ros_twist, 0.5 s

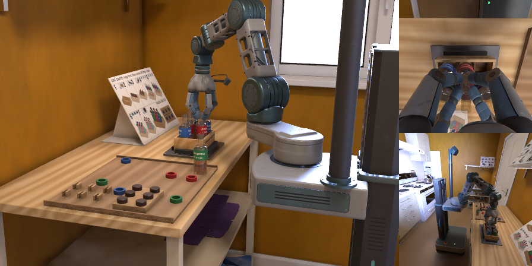R 465 -366 944, 1 0 -100, 69 72 1, 19, tips 0 -19 157, 19 0 157, 0 20 157, -19 0 157. Base. Camera -69 1365 1331, 29 -93 -25, -95 -30 1

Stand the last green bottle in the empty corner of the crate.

twist: {linear: {x: 0.000, y: 0.000, z: -0.001}, angular: {x: 0.00, y: 0.00, z: 0.00}}
gripper: {position: 0.037}
thumb: {thumb_x: 0.000, thumb_y: -0.018, thumb_z: 0.000}
index: {index_x: 0.017, index_y: 0.000, index_z: 0.000}
middle: {middle_x: 0.000, middle_y: 0.017, middle_z: 0.001}
ring: {ring_x: -0.018, ring_y: 0.000, ring_z: 0.001}
cmd_vel: {linear: {x: 0.000, y: 0.000}, angular: {z: 0.000}}
